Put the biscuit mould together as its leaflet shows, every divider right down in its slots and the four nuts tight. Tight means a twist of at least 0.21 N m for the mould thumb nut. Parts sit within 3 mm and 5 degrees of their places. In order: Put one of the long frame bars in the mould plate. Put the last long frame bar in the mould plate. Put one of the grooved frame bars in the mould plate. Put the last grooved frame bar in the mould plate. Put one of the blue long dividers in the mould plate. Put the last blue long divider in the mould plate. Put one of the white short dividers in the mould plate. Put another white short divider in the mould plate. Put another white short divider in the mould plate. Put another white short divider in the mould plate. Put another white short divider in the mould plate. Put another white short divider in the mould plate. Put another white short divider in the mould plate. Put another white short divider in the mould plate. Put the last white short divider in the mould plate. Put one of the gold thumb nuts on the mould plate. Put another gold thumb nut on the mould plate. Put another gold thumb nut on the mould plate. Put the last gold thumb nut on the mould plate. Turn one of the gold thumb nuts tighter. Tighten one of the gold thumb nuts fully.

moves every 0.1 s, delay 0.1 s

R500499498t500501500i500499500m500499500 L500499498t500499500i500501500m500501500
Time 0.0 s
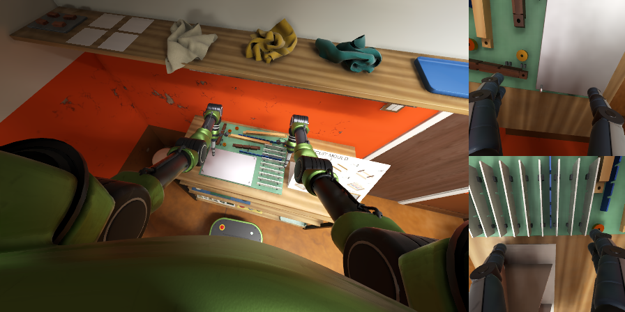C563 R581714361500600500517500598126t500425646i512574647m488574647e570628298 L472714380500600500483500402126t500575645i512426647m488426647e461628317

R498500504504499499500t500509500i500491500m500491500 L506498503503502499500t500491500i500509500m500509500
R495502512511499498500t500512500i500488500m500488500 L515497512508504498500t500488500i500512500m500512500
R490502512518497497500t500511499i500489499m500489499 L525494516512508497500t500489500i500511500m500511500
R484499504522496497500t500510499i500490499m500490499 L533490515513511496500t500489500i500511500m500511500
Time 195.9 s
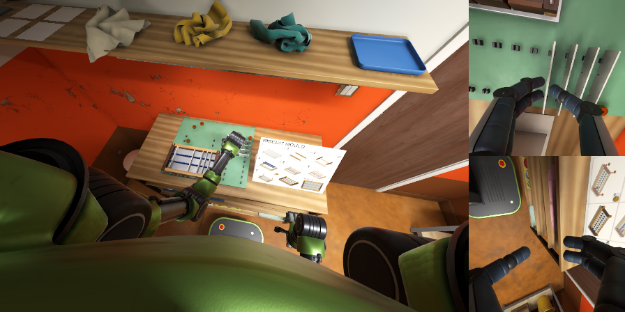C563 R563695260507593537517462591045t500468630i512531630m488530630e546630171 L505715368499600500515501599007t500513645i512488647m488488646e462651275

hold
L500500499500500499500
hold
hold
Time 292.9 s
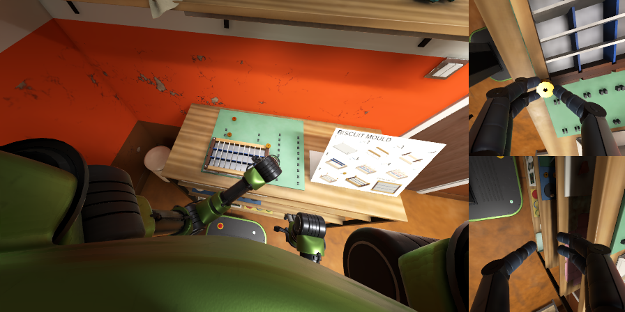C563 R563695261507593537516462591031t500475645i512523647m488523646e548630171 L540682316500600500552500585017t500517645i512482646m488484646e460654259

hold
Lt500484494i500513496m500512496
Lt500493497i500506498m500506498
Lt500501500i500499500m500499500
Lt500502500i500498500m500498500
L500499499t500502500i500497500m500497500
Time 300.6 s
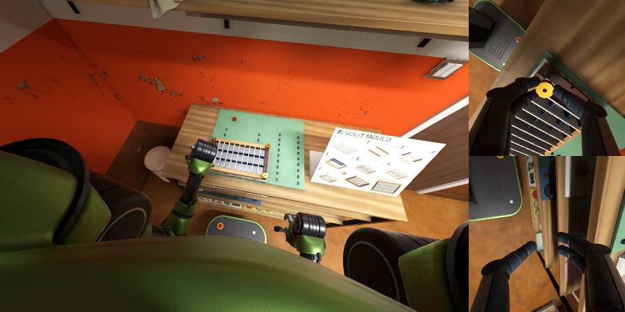C563 R563695261507593537516462591031t500475645i512523647m488523646e548630172 L468678331500600500460499592018t500517645i512482646m488482646e445654241

hold
hold
hold
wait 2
L500500500
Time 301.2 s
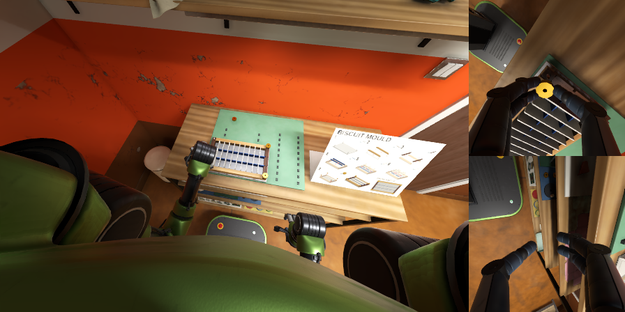C563 R563695261507593537516462591031t500475645i512523647m488523646e548630172 L467679330500600500460500592018t500517645i512482646m488482646e444654240

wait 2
L499500500
L497501500
L495501499
L494501499
L493501499
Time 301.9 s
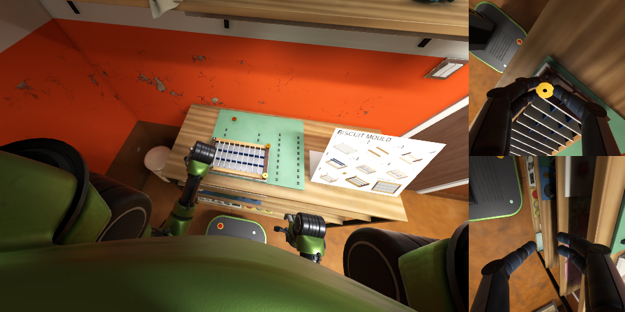C563 R563695261507593537516462591031t500475645i512523647m488523646e548630172 L467679330500600500460500592018t500517645i512482646m488482646e444654240

L493501499
L494501499
hold
L498502500501500500500
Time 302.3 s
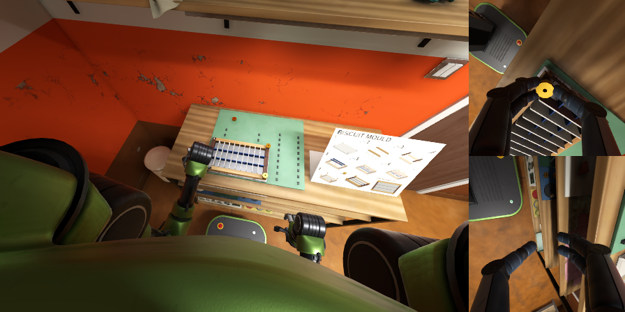C563 R563695261507593537516462591031t500475645i512523647m488523646e548630172 L465679330500600500460500592018t500517645i512482646m488482646e444653238

L499504500
L500506500
L500506500
L500506500
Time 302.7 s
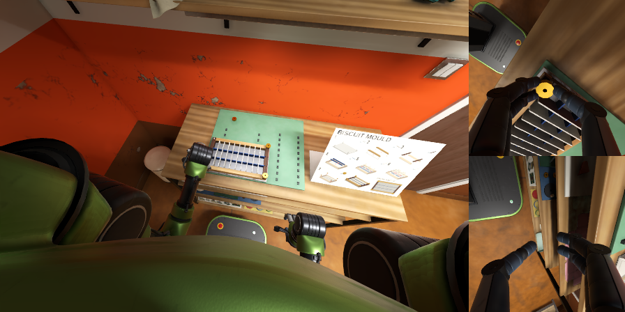C563 R563695261507593537516462591031t500475645i512523647m488523646e548630172 L464681330500600500460500592018t500517645i512482646m488482646e444653237

L500506500
L500506500
hold
L500499500
